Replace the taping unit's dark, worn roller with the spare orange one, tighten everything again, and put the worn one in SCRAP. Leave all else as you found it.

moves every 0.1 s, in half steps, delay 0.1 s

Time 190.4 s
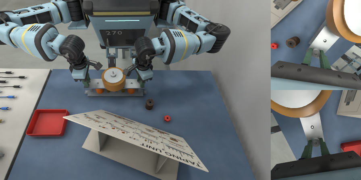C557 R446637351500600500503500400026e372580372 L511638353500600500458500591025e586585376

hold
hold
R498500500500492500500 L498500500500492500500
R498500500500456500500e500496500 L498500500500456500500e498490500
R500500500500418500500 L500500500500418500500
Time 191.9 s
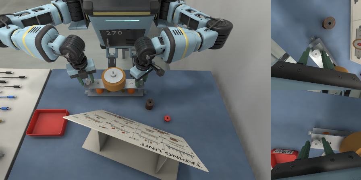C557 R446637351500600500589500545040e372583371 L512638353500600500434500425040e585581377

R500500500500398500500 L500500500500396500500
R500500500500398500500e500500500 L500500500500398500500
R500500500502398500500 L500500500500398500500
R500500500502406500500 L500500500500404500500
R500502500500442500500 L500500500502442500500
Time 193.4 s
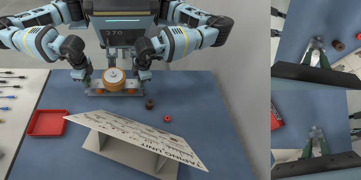C557 R446637351500600500519500598025e372585371 L512638353500600500520500402025e585578377

R500500502500604500500 L500500500500600500500
R500500502500602500500 L500500500500600500500e504508500
R500500500500602500500 L500500500500600500500
R500500500500604500500e498490502 L500500500500600500500
R498500500500604500500 L500500500500600500500
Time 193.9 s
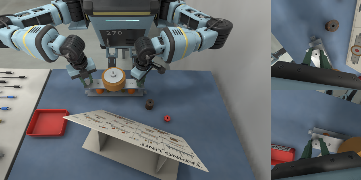C557 R446637351500600500592500539025e372584371 L512638353500600500432500427025e585580377

R498500500500602500500 L500500500500600500500e502506500
R498500500500602502500 L500500500500598500500
R498500500500604502500 L500500500500598500500
R498500500498604502500e500490502 L500500500500600500500e502504500
R496500500498602502500 L500500500500600500500
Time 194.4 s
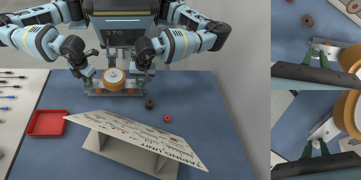C557 R446637351501600500583500444025e372582372 L511638353500600500401500513025e585583376

R496500500500596502500 L502500500500594500500
R496500500500560502500 L502500500500558500500
R496500502500522500500 L502500500500522500500
hold
R496500502500504502500
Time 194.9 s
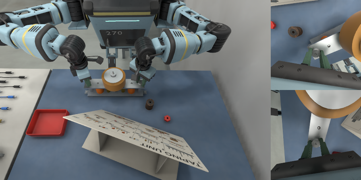C557 R447638351501600500542499409025e372581372 L511638353500600500421500562025e586585376

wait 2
R496500502500502502517 L502500500500502500517
hold
L500500500
hold
R500498498 L498498500
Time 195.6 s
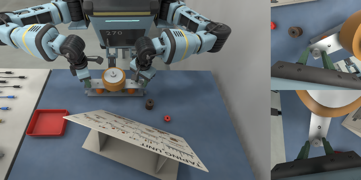C557 R446637351500600500541500409042e372581372 L512638353500600500422500563042e586585376

R500484498 L500486500
R504470498500498500528e506480500 L502472496500496500516e498478502
R524458484500482502500e528472486 L518464480500476500500
R546454466498462506500e554470470 L536464462500452500500
R570468448494444508500 L556488438500428500500
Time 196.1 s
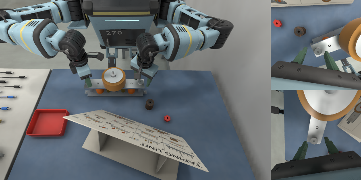C557 R449630349499600499550500413065e374578371 L514632350500600500415500552058e586581377

R588490438492432510500 L568514424500410500500
R598504434490424508500 L572528418502402500500
R602508438488422506500 L572530416500402500500e512512506
R606508448486420506500e600500474 L570534420498404498500e502508500
R612508460486418504500e596502482 L568534424498410498500e496512496
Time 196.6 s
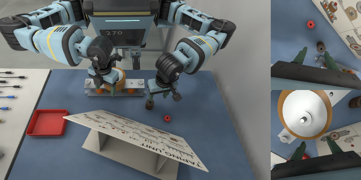C557 R475628332495599488593500464070e400575359 L533637328500600501405500468058e591583379

R618508476484418500500e586504488 L558542432500422500500
R622508490484420498500 L546548444500436500500
R620508500486422496500 L528546466498458500500
R618510508488426494500 L514540484498480500500
R606520512488434494500e560520502 L506526494498494498500
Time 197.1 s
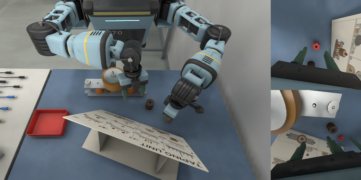C557 R507630328510597476592500538070e424578356 L545648314499600501440500420058e589588378

R590530512490444494500e550520504
R558538508494464494500 L498502500
R528538504498482496500
R510528500500492498500
R502510500
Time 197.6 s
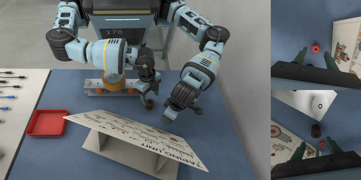C557 R524639330522595477572500569070e436584356 L546651313500600500441500419058e588590378

hold
hold
hold
R502516502500500500492 L500516502500500500488
R504532502 L500532502
R504542502 L502536502
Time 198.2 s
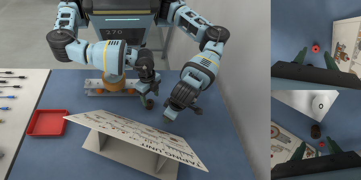C557 R525641330523595477572500569064e436586356 L546652313500600500441500419054e588590378

R502540500 L502532500
R502536502 L500520500
R500530502
R500516500
hold
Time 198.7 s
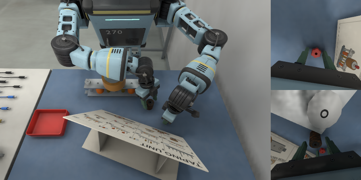C557 R525651331522595477572500569062e437592356 L546659313500600500441500419046e588594377

R500500500
R500500500500500500460 L500500500500498500460
R500500500500500500460 L500500500500498500460
R500500500500500500460 L500500500500500500461
R500500500500500500460
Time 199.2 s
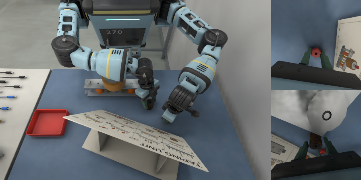C557 R525652331522595477572500569045e437592356 L546659313500600500441500419029e588594377

R500500500500500500490
R500500500500500500490
R500500500500500500490
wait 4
R500474500
R498446500e496466500
R490424498500502500500e490454500 L500494500
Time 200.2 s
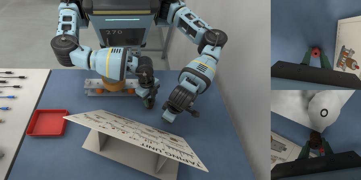C557 R525648331523595477572500569038e437591356 L546659313500600500441500419028e588594378

R478414498500506500500e480452500 L498486502500496500500
R452420494500512500500e458456498 L480470512500470500500
R424436492500516500500e432462498 L460454522500440500500e496472498
R406460490500518500500e418474496 L448448528500422500500e492464498
R400480490500520500500e412484502 L444450530500416500500
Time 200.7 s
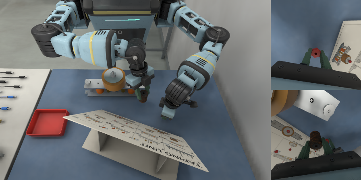C557 R512628329520594474578500562038e427579355 L540651317500600499469499405028e588590377

R398496490502522500500e410492506 L442458534502412500500
R396494490502522500500 L442454534502408502500
R394496490500522500500 L442454534500406502500
R394496488500522502500 L440454534500406500500
R394496486500522502500 L440454534502406500500e472462492
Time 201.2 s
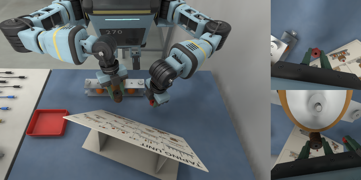C557 R483626327515594471590500544038e402577358 L524638326500600499552499415028e585582376

R394496482500522500500e420498530 L440456534502408500500e470460492
R394496480500522500500e422498534 L442454534500406500500e468456496
R394494476502522500500e428502536 L440452534500404502500e464448498
R392496472502524502500e434506538 L438454534500404502500e460452498
R392494466500524502500e440506538 L438452534500402500500e458454500
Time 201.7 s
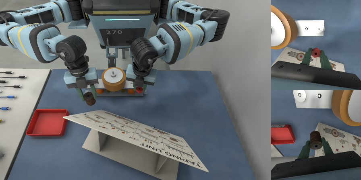C557 R454625321508595469597499524038e380578367 L507625336500600500599500488028e576571375

R394496464500524500500e444508536 L438452536502402500500e456456502
R392496464500524500500e450508538 L436452536502400500500e452456504
R390496462500524500500e456506536 L436452536500398500500e450452508
R392500464500524502500e464508532 L436452538500398500500e450448514
R398508466500522502500e470510528 L438456536500402502500e448450516
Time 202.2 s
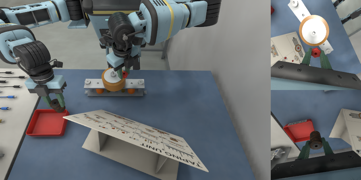C557 R423624311501595468600499501038e365579378 L490612346501600500567500574028e563558376

R416528472498518502500 L450474528500420500500
R436542478498514500500 L466490520500444500500
R464548486500508500500 L484500510500472500500
R484542494500504500500 L496502502500492502500
R496526498
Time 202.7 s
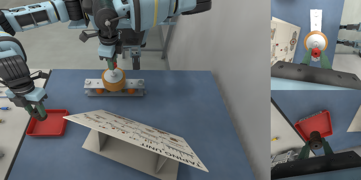C557 R405633305496595468599500488038e359584383 L480607352500600500519500598028e553549379

R500508500 L500502500500500500500
L500500500
hold
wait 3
R502500500
hold
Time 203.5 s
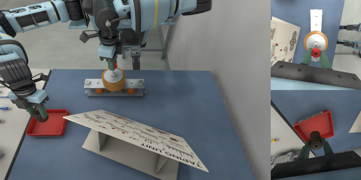C557 R405635305496595468599500488038e359586383 L480607352500600500519500598028e553549378

hold
hold
L494514500
L490526500
L492528500
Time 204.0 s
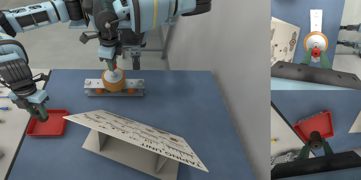C557 R405635305496595468599500488038e359586383 L479610352500600500519500598028e552550378

L496524500
L500520500
L500514500
L500508500
hold
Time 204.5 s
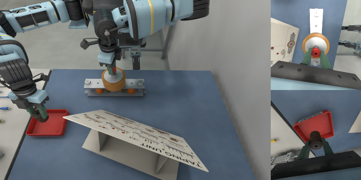C557 R405635305496595468599500488038e359586383 L478615352500600500519500598028e552553377

hold
hold
L500508500
L500514500500508500500
L500512500500548500500e506510496
L502506500500590500500e506518492
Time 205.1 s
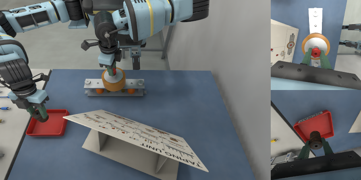C557 R405635305496595468599500488038e359586383 L478617352500600500526500597028e552554376

L502506500500610500500
L502504500500614500500
L502504498500614500500e506528488
L504504498500614500500
L504504498500614500500e506522492
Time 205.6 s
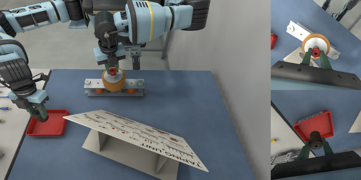C557 R405635305496595468599500488038e359586383 L478617352500600500596500527028e553560373

L502504496500614500500
L502504496500614500500
L502504496500614500500e504526492
L502504496500614500500
L502504496500614500500e500520494
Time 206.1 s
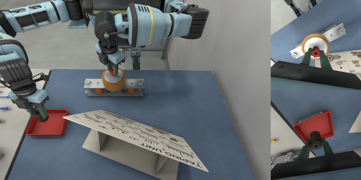C557 R405635305496595468599500488038e359586383 L479617352500600500569500427028e554567371

L502504496500614500500
L500504496500614500500e502516496
L500504496500614500500
L500504496500614500500
L500504496500614500500e498516496
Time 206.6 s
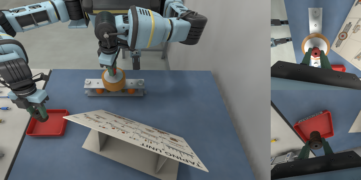C557 R405635305496595468599500488038e359585383 L479617352500600500468500405028e554571369

L498502496500614500500
L498502496500614500500
L498502498500614500500e498512496
L498502498500614500500
L498502498500614500500
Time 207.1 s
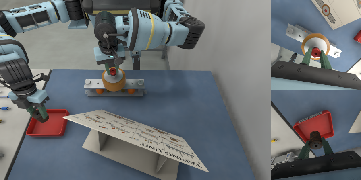C557 R405635305496595468599500488038e359586383 L478617352500600500401500484028e553576368

R500498500 L498502498500614500500e498512498
L500502500500614500500
L500502500500614500500
L500502500500606500500e498510498
L500502500500566500500
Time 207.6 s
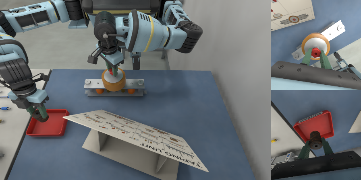C557 R405635305496595468599500488038e359585383 L478617352500600500439500579028e552579368

hold
L500502498500504500500
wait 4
L500502498500500500516
hold
hold
hold
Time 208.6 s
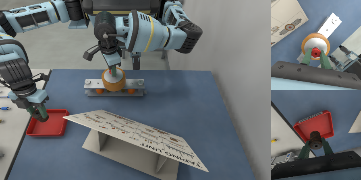C557 R405635305496595468599500488038e359586383 L478617352500600500456500590028e552580368

hold
hold
L500500500
hold
L500500502500474500500
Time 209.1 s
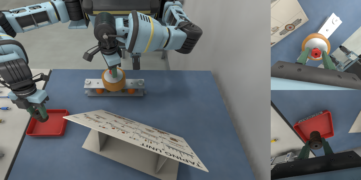C557 R405635305496595468599500488038e359586383 L478617351500600500455500590044e552580368

L500500500500428500500e506480504
L500500500500396500500e506460506
L502498500500386500500
L500500500500386500500e504478506
Re500496500 L500500500500386500500
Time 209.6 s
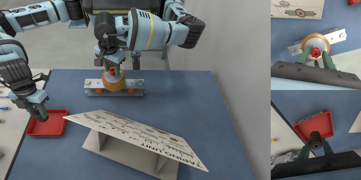C557 R405635305496595468599500488038e359585383 L478617352500600500408500540044e553575369

L500498500500386500500
L500498500500386500500
L500502500500386500500
L500498500500386500500e502480506
L500500502500388500500
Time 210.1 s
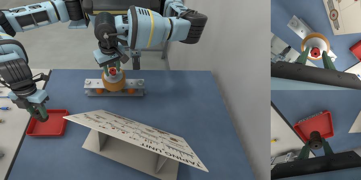C557 R405635305496595468599500488038e359585383 L478617351500600500422500437044e553570370

L500500500500388500500e500480506
L500500500502388500500
L500500500500392500500
L502502500500394500500
L500498500500392500500
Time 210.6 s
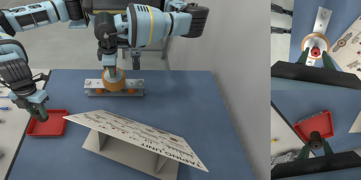C557 R405635305496595468599500488038e359585383 L478617352500600500517500401044e553565371

L500498500500388500500e498478508
L500500500500386500500
L500500500500386500500e498476510
L500500500500386500500
L500500500500386500500e494472512
